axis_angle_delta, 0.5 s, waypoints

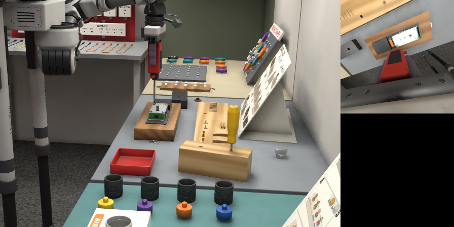R 524 188 1093, 0 1 -100, -15 -99 -1, 42. Base. Camera 720 -1506 1405, -8 96 -28, 100 9 2

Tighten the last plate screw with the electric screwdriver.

position: 2.7 0.0 4.8; rotation: -0.04 -0.07 -1.00 3.2; gripper: 3.2
base: 0.0 0.0 0.0
